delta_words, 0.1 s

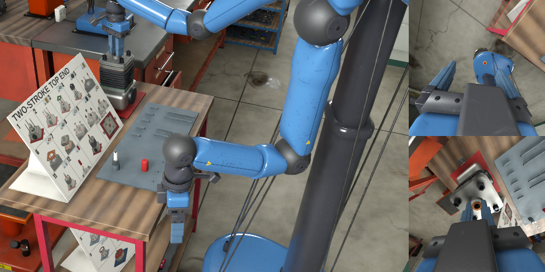R -258 758 1552, 0 100 0, 78 0 -62, 21. L -3 835 799, 0 100 0, -13 0 99, 94. Base. Camera 1775, 5 58 81, 100 -8 0

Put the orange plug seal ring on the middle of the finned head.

R down 1 open 15 L right 0 B500500500
